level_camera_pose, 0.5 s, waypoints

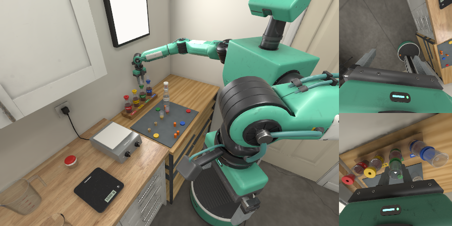R -255 707 1286, 0 100 0, 64 0 77, 33. L 104 344 169, 0 100 0, -30 0 95, 110. Base. Camera 932, -1 64 77, 100 1 0
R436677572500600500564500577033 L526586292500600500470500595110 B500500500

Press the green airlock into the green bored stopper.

R436674572500600500564500577000 L525586293500600500470500595110
